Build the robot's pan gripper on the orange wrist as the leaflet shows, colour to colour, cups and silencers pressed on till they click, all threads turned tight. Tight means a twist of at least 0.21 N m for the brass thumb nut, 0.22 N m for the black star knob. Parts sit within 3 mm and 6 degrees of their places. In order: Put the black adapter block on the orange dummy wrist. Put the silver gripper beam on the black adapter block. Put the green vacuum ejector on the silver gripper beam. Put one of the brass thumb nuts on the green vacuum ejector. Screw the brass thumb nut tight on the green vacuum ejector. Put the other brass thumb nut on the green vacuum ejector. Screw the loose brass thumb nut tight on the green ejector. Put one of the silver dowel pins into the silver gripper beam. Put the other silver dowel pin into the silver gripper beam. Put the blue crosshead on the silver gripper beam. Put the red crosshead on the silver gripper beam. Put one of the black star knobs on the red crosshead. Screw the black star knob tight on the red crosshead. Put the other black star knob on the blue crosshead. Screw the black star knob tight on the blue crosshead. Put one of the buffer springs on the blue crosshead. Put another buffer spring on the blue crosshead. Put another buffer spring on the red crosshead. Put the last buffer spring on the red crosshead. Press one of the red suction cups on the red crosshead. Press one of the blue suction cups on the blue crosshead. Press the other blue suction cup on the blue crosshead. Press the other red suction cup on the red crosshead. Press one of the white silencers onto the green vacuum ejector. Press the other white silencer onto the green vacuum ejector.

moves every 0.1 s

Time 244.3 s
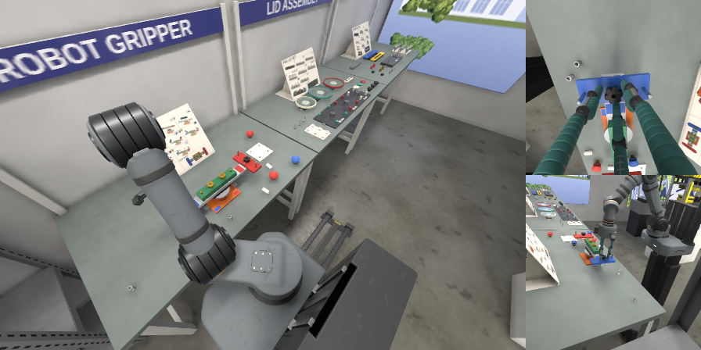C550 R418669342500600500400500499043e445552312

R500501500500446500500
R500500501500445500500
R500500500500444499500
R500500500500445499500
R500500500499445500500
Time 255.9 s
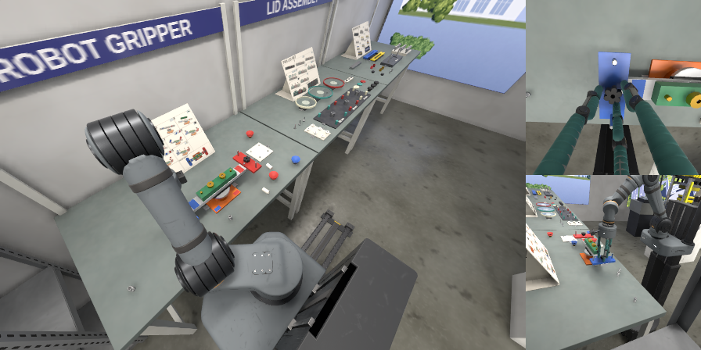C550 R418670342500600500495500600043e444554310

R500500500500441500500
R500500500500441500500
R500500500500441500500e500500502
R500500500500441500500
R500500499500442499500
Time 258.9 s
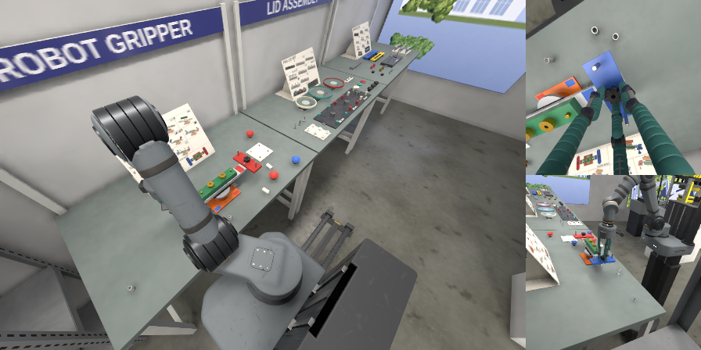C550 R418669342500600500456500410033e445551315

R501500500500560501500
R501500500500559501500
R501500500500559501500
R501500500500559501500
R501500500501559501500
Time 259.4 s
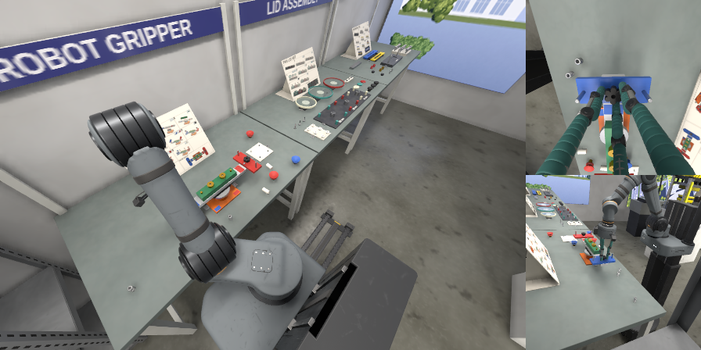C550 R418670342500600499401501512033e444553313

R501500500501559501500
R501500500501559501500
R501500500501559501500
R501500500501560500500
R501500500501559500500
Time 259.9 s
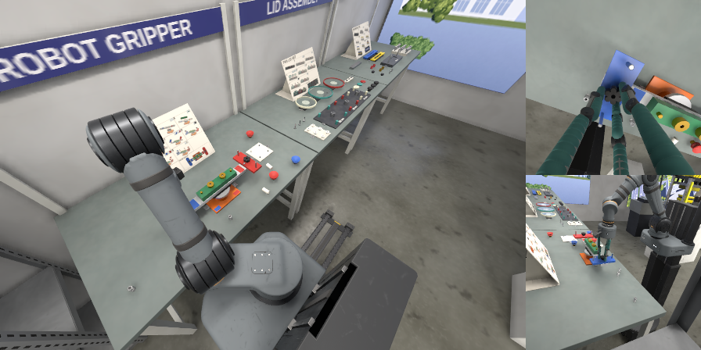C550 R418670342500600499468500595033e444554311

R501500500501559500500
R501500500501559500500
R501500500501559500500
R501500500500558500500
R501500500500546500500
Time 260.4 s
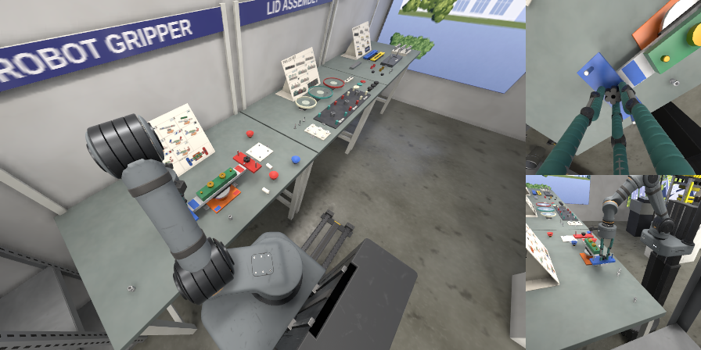C550 R418670342500600500563501577033e444556309

R501500500501521500500
hold
R501500500500501500500
hold
hold
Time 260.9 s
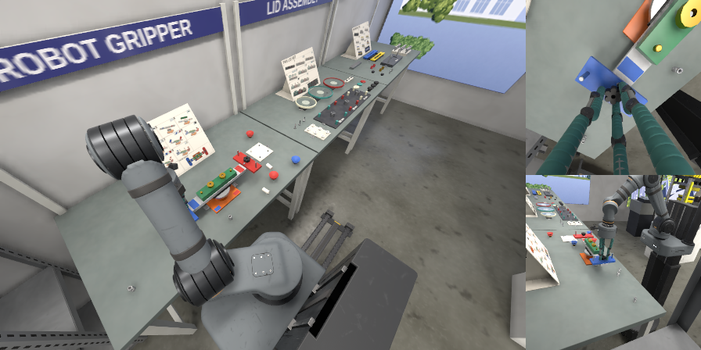C550 R418670342500600500578500563033e444556308

R501500500500499500510
hold
hold
hold
R500500500500486500500
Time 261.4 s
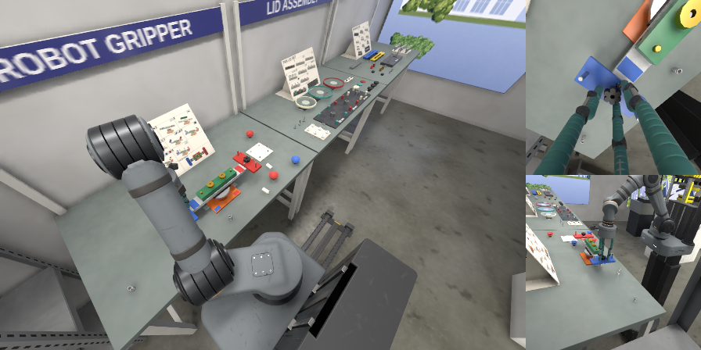C550 R418670342500600500576500566043e444556308

R500500500501462500500
R500500500501446500500
R500500500500442500500
R500500501500442499500
R500500500500442499500
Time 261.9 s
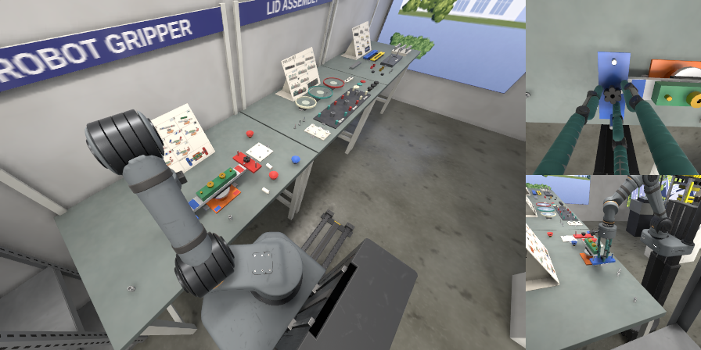C550 R418670342500600501484499599043e444554309

R499500500500441500500
R500500500499441500500
R500500500499441500500
R500500500500442500500e501499502
R500500500500443500500
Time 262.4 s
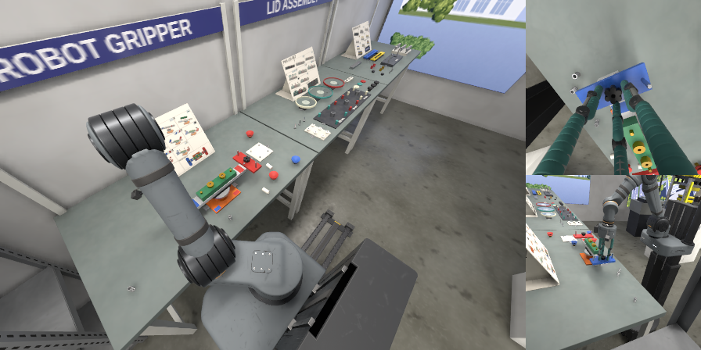C550 R418670342500600500405500530043e444553311

R500500499500441500500
R500500501500441500500
R500500501500441500500
R500500500500442499500
R500500499500442499500
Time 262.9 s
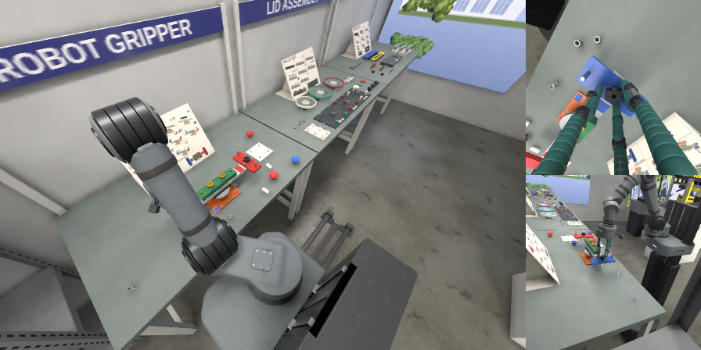C550 R418670342500600501431501427043e445551314

R500500500499441500500
R500500500499441500500
R500500501500441500500
R500500500500442500500
R500500499500441499500
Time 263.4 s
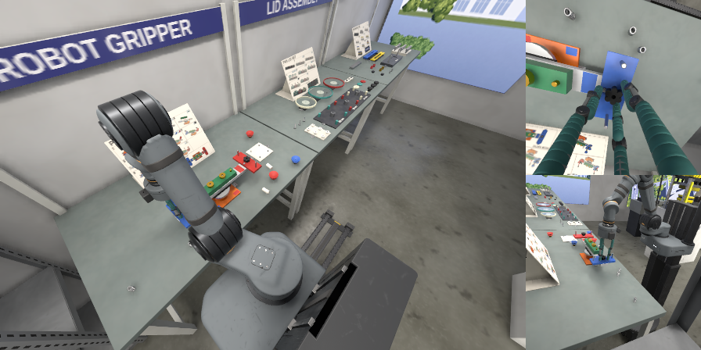C550 R418669342500600500536501407043e447550317

R499500500500441499500e500500503
R499501500500442500500
R500500500500442500500
R501500500500441500500
R501500500499442500500
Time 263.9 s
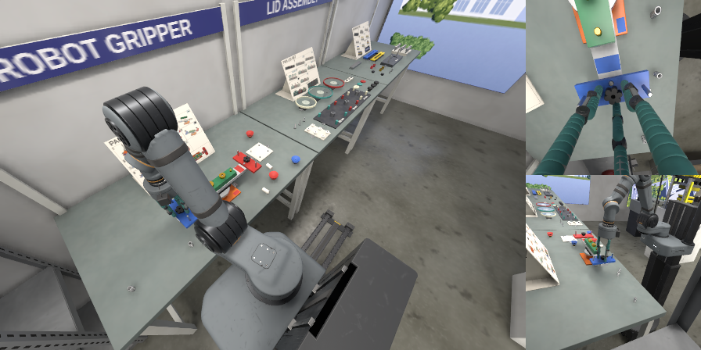C550 R418670342500600500600500491043e448550320

R500500500500455500474
R499500500500479500500
hold
hold
hold
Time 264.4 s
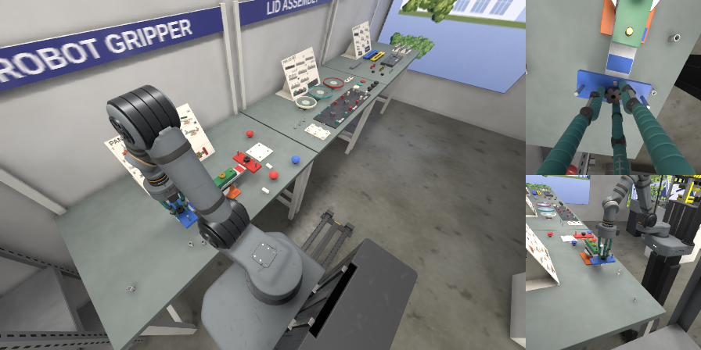C550 R418670342500600500598500521034e449550321

hold
hold
hold
R500500500500513500500
R500500500500537500500
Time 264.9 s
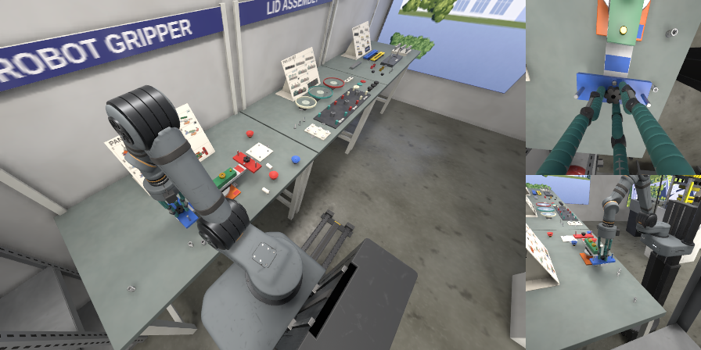C550 R418670342500600500600500506033e449550321

R500500500500554500500
R500500500500559500500
R500500500500559500500
R500500500500559501500
R500500500500559501500e496501492
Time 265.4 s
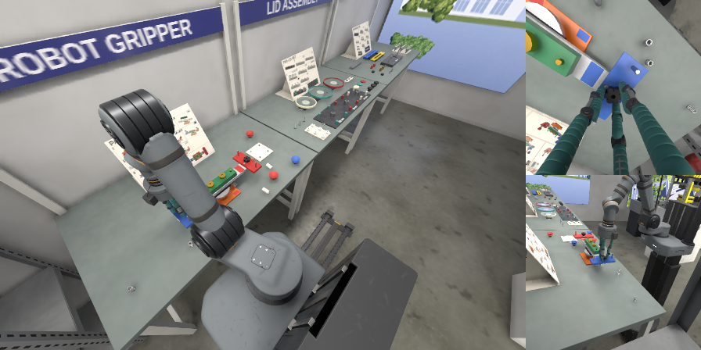C550 R418670342500600500549500413033e447550318

R501500500500559501500
R501500500500559501500
R501500500500559501500
R501500500500559501500
R501500500500560501500
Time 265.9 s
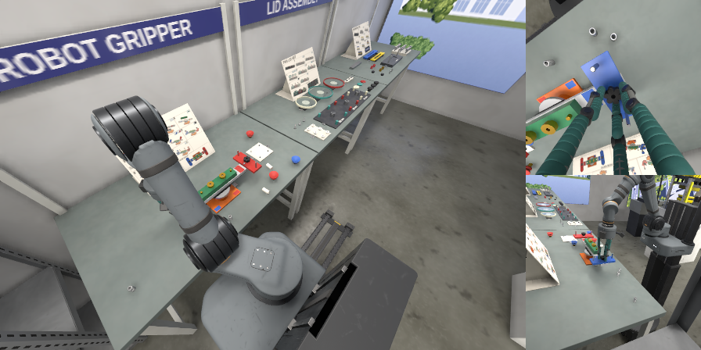C550 R418670342500600500443500418033e445552315

R501500500500559501500
R501500500500559501500
R501500500501559501500
R501500500501559501500
R501500500501559501500
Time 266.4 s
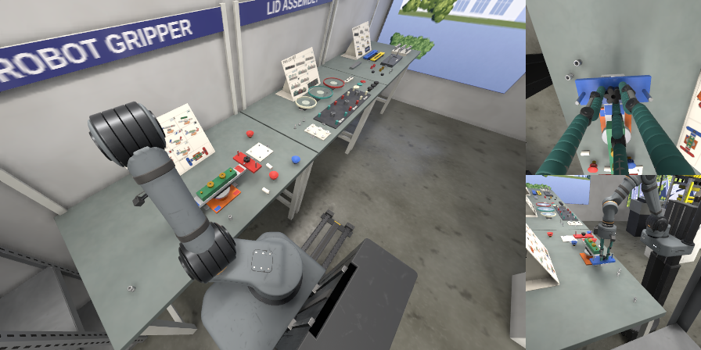C550 R418670342500600500400500505033e444553313

R501500500501559501500
R501500500501545500500
R501500500500522500500
hold
hold
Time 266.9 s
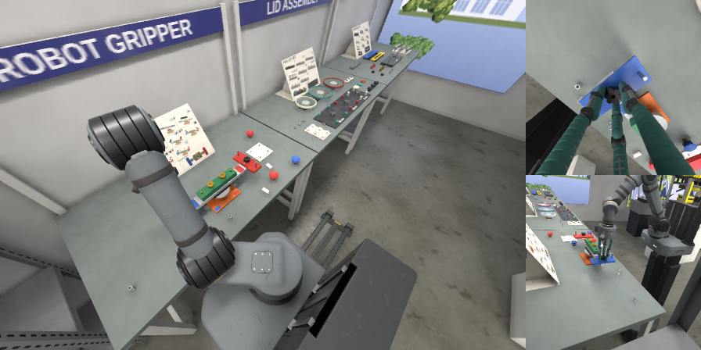C550 R418670342500600500423500564033e444553311

R501500500500516500500
R501500500500532500500
R501500500500537500500
R501500500500537500500
R501500500500537500500
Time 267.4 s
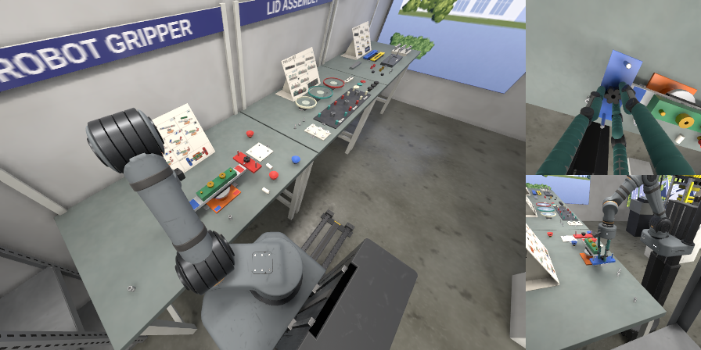C550 R418670342500600500471500596033e444554310

R501500500500538500500
R501500500500538500500
R501500500500538500500
R501500500500537500500
R501500500500535500500
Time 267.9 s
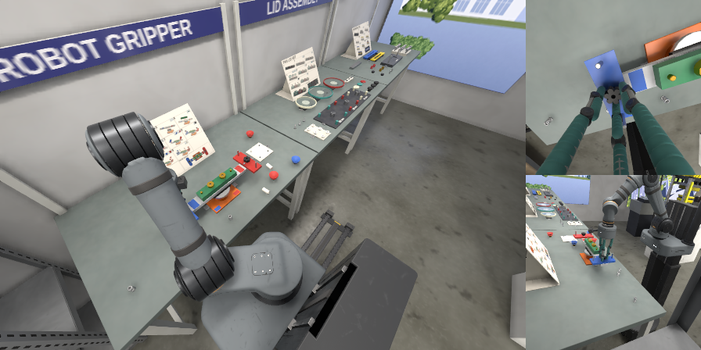C550 R418670342500600500540500591033e444555309

R501500500500522500500
R501500500500508500500
R501500500500502500500
hold
R501500500500502500500
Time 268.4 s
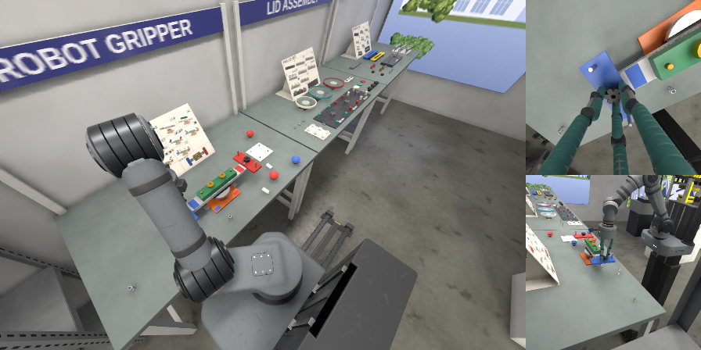C550 R418670342500600500552500585032e444555309

R501500500500511500500
R501500500500520500500
R501500500500515500500
hold
hold
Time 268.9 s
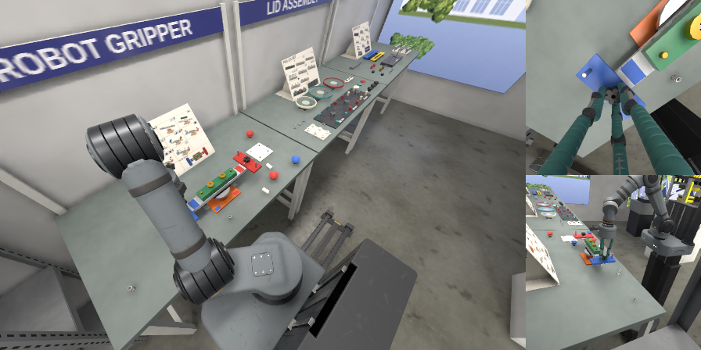C550 R418670342500600500568500573029e444556308

R501500500500500500514
hold
hold
hold
R500500500500496500500
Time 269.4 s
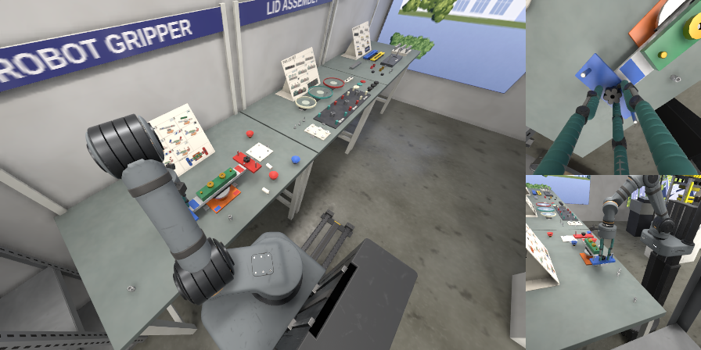C550 R418670342500600500568500573043e444556308

R500500500500480500500
R500500500500464500500
R500500500500456500500
R500500501500454500500
R499500500500454500500
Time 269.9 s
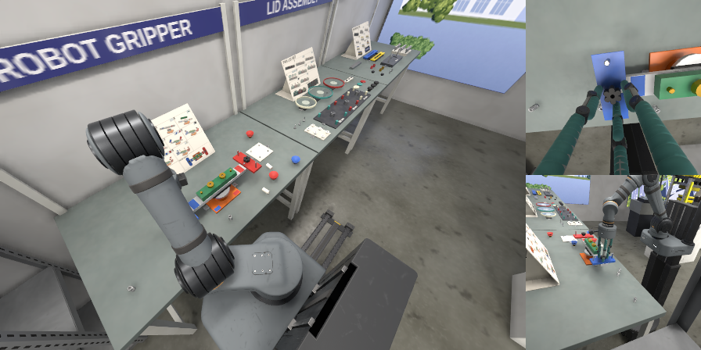C550 R418670342500600500503500600043e444555310

R500500500500455500500e500501499
R500500500500455500500
R500500499500458500474
R500500500500474500500
R500500501500491500500
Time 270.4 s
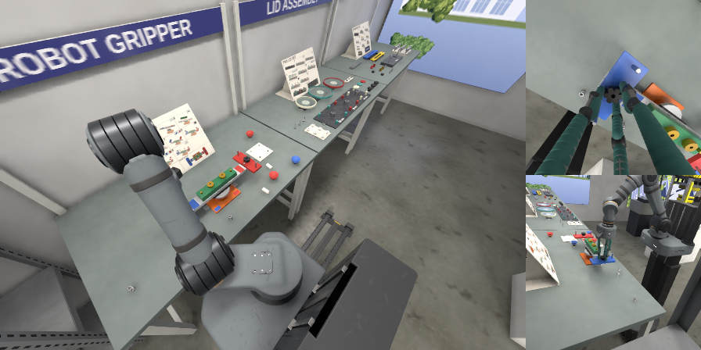C550 R418670342500600500441500580036e444554310

hold
hold
hold
R500499500500502500500
R501499500500511500500
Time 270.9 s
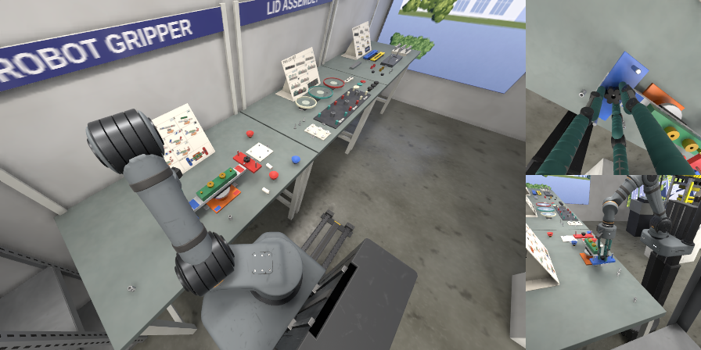C550 R418670342500600500442500581033e444554310

R501499500500521500500
R501499500500526500500
R501499500500525500500
R501500500500515500500
hold
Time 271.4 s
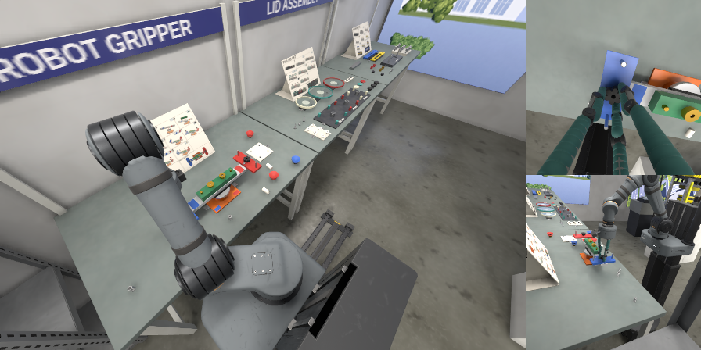C550 R418670342500600500476500597029e444555309

hold
R501500500500512500500
R501500500500521500500
R501500500500516500500
hold
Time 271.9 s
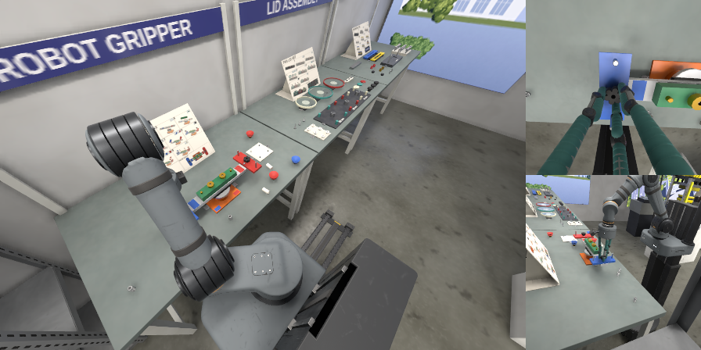C550 R418670342500600500494500600029e444555309

hold
R501500500500502500511
hold
hold
hold
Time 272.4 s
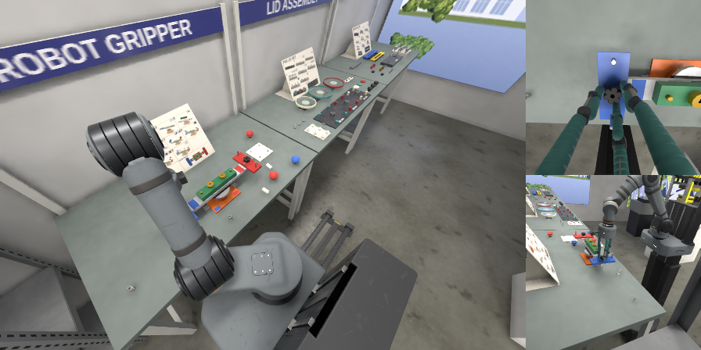C550 R418670342500600500496500600040e444555309

hold
hold
hold
R500485499
R498473495500500500489
R490476480500499500500
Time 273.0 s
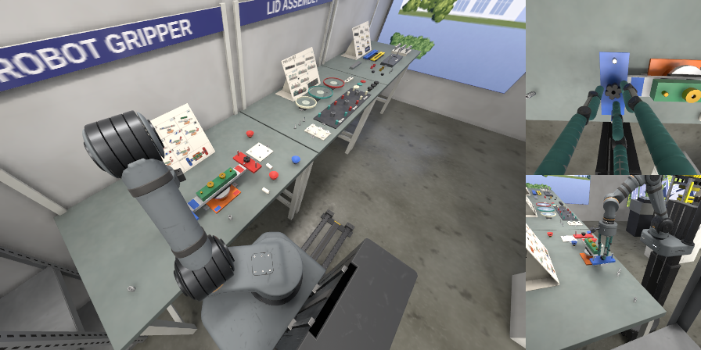C550 R418664341499600500497500600038e446553306

R481488464500498500500
R476502455500498499500
R475511453500498499500
R477516455500498500500
R477518456499497501500
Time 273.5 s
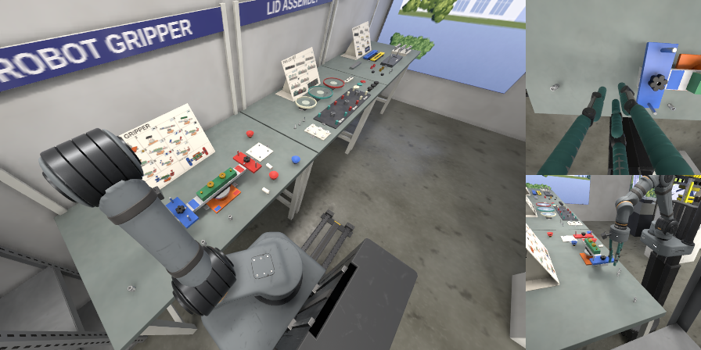C550 R406665319500600501493499600029e441552292

R477519456
R477519456500498500500
R477520456500498500500
R477519457500498501500
R478518458500498501500
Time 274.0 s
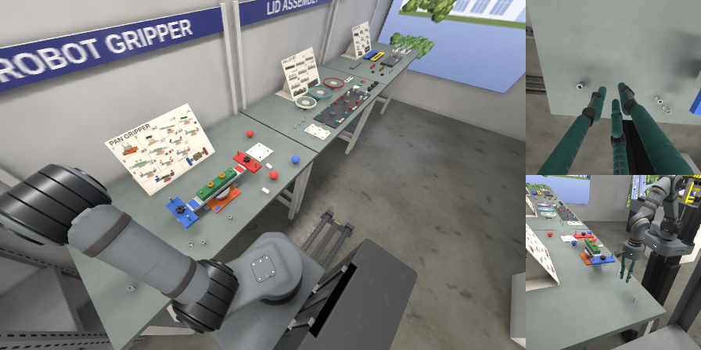C550 R394676295501600500489500599029e430559280

R479517460500498501500
R482514467500498501500
R486511475499498501500
R491507483
R495504489
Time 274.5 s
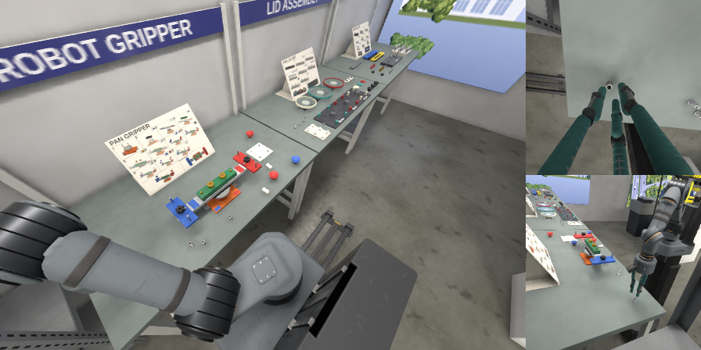C550 R385683278500600500486500599029e422565271

R497502495
hold
R500500500
hold
hold
R499508500
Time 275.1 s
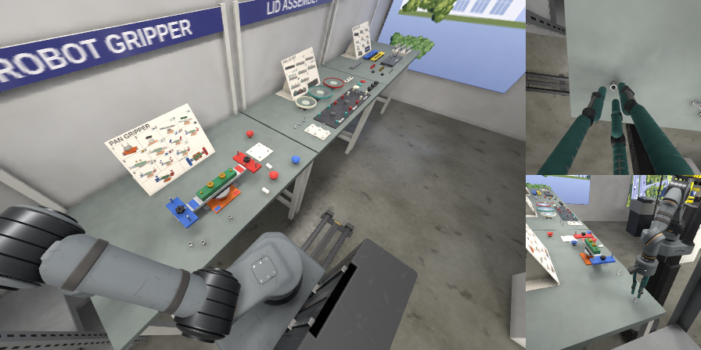C550 R384684277500600500486500599029e422565270

R499517500
R499519500
R500518500
R500516500
R500513500
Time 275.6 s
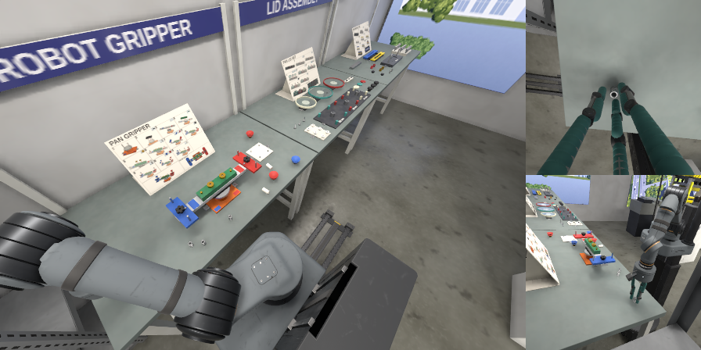C550 R384693277500600500486500599029e417571271

R500507500
R500502500
hold
R500500500500500500479
hold
hold
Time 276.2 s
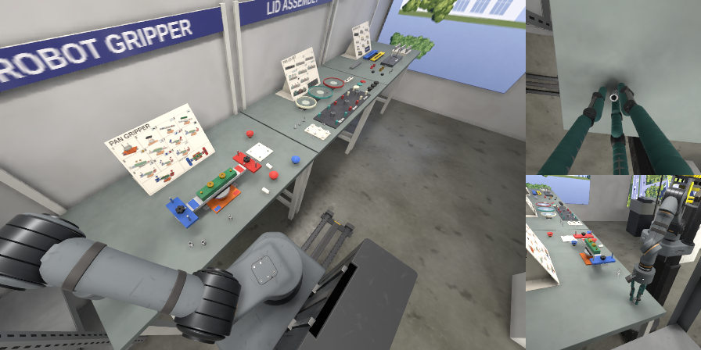C550 R384695277500600500486500599024e417573271

hold
hold
hold
hold
hold
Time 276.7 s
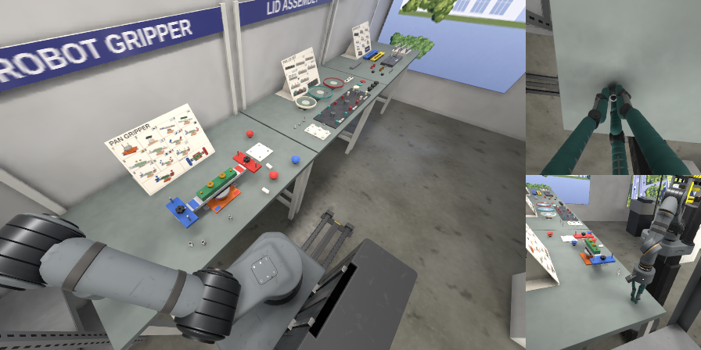C550 R384695277500600500486500599015e417573271

hold
hold
R502487505
R505475513
R510472527
R514475539
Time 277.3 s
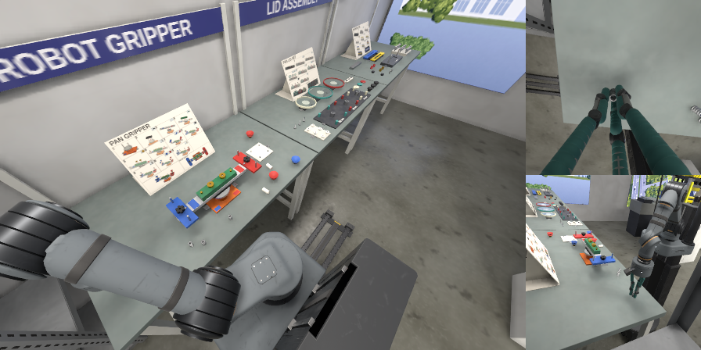C550 R385688281499600500486500599015e421566275

R516477545
R516478546
R516478546
R517478545
R516478545
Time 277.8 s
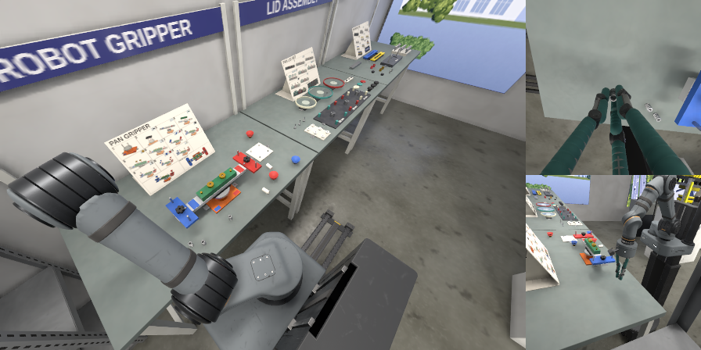C550 R395674308499600500486500599015e431558289

R516478546
R516478546
R516479545
R515479543
R515480541
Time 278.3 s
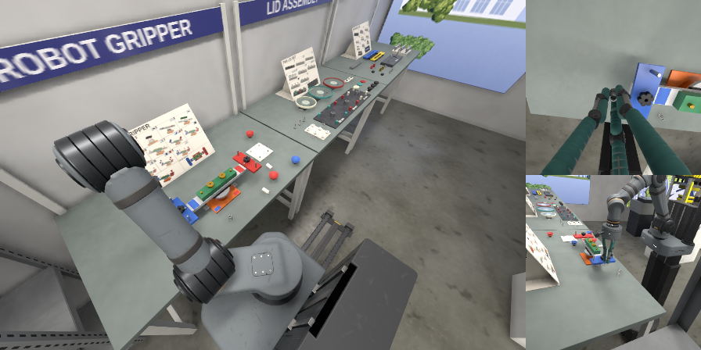C550 R403662332499600499486501599015e440554302

R512483535
R509487527
R506492518
R504495511
R502497505
